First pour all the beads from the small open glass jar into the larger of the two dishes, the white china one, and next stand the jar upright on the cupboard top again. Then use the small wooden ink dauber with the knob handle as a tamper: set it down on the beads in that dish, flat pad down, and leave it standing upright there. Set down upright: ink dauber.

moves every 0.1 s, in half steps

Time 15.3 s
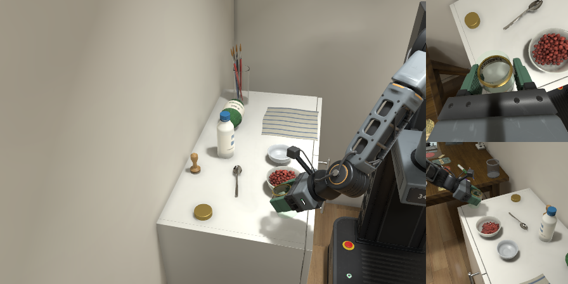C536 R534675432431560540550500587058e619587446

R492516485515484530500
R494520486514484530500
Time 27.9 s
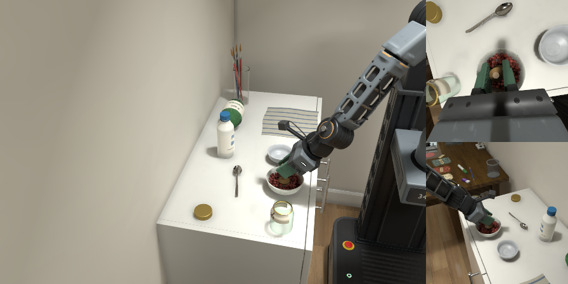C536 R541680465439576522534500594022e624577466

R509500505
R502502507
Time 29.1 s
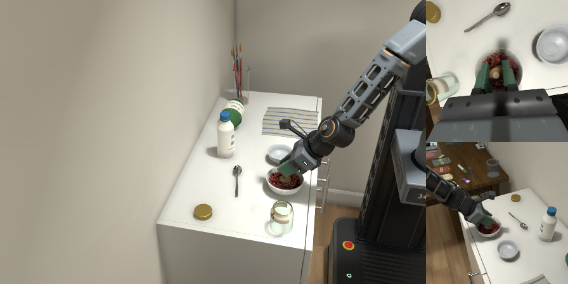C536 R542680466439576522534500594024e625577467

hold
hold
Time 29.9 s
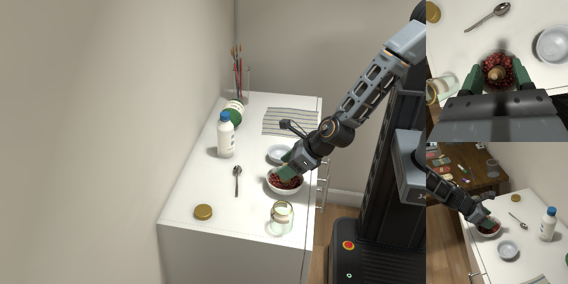C536 R542680466439576522534500594056e625577467

hold
R507488498500500500514
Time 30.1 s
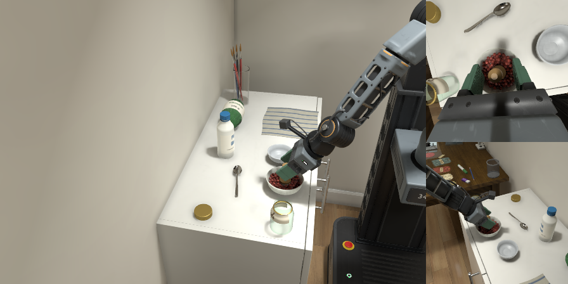C536 R542680466439576522534500594056e625577467

R514472494
R522450490
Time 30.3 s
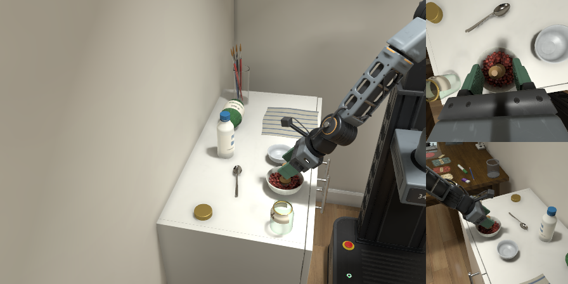C536 R543677466439576522534500594056e628575467

R526434490
R526424492499500502500
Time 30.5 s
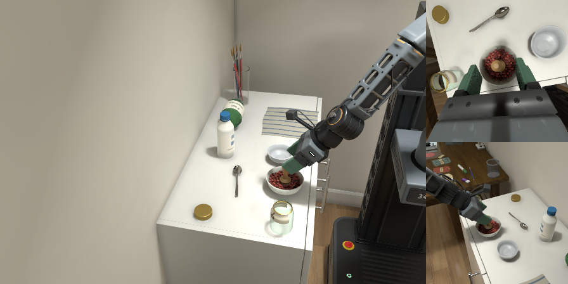C536 R546669464439576522534500594070e635572469

R521420492
R517416493
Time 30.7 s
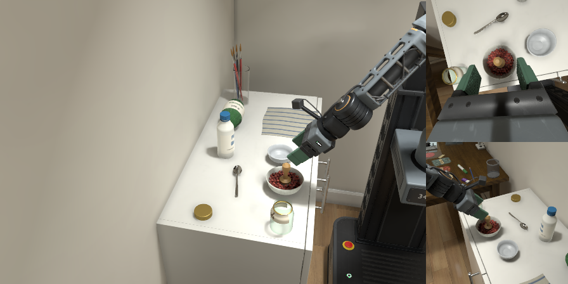C536 R549661464438576522534501594070e643570470

R513414494
R509426497
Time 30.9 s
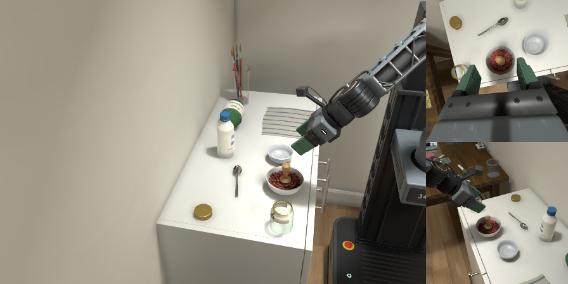C536 R551651463438576522534501594070e650568472

R507444498
R503470499
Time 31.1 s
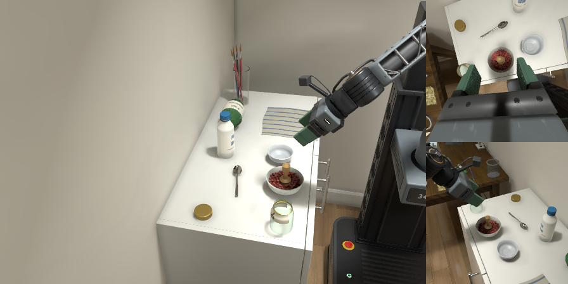C536 R552645463439576521534501594070e654567473

hold
hold
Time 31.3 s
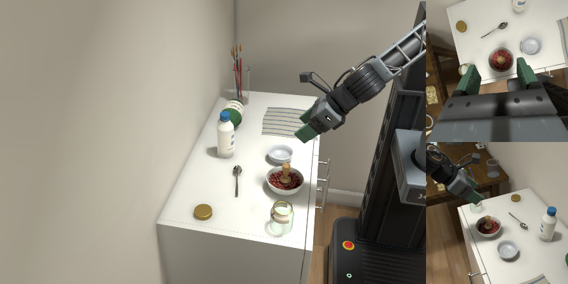C536 R552643462439576522534501594070e654567474

hold
hold
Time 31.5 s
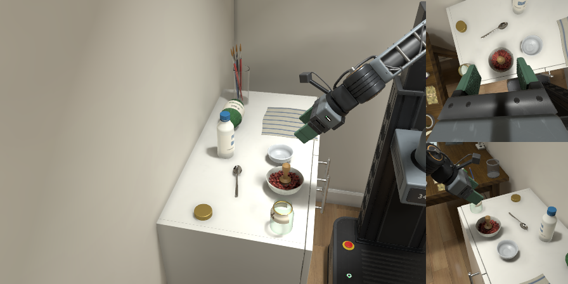C536 R552643462439576522534501594070e654567473

hold
hold
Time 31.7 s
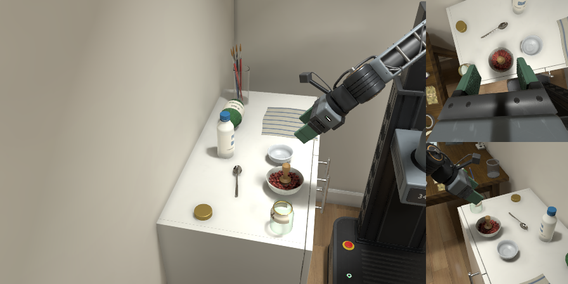C536 R552644462439576522534501594070e654567473

hold
hold
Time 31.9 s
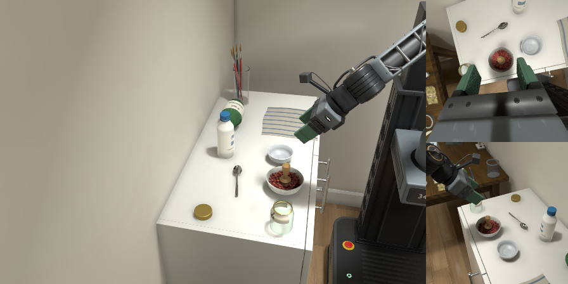C536 R552644462439576522534501594070e654567473

hold
hold
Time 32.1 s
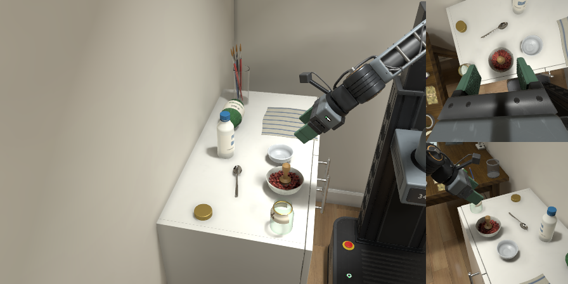C536 R552644462439576522534501594070e654567473

done
